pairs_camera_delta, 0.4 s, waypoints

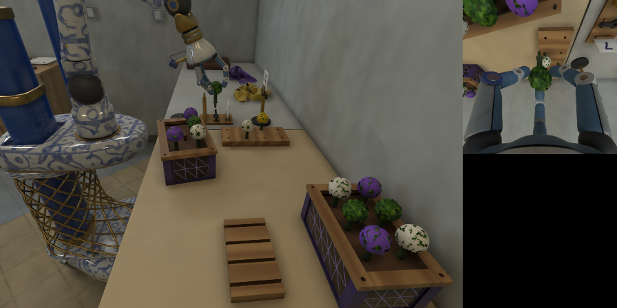R -54 -220 798, 37 77 52, 41 -63 66, 38, tips 0 -27 146, 23 13 146, -25 14 146. Base. Camera 1269, 4 -84 -54

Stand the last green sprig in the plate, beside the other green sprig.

position x=-99 y=+31 z=-83 rotation rx=-0.1 ry=+0.7 rz=+0.6 grip=-15 thumb thumb_x=+0 thumb_y=+6 thumb_z=-2 index index_x=-7 index_y=-3 index_z=-3 middle middle_x=+8 middle_y=-5 middle_z=-3
